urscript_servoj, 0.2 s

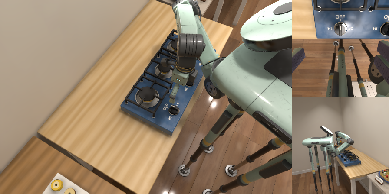R joints 11 120 -39 123 -34 107 116, 296 212 255, 0 0 -100, 33 -94 0, 120. Torso joints 605. Base. Camera 38 607 983, 38 -33 -87, -66 -75 0
servoj([0.1929, 2.0943, -0.6739, 2.1470, -0.5979, 1.8699, 2.0325])
rq_move(0)
set_torso([0.605])
set_base([0.000, 0.000, 0.0000])

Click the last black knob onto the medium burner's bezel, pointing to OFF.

halt
